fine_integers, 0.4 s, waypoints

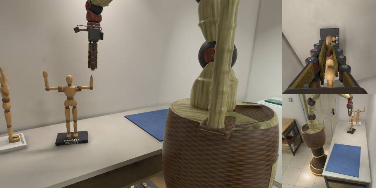R 643 -1 1223, 4 3 -100, -74 67 -1, 12. Base. Camera -144 776 1341, 52 -82 -24, -84 -54 3
64276,-139,122251,-12565,28244,208,1210,0,0,0

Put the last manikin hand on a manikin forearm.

64600,84,120883,-12295,28313,449,26,-6,-22,0
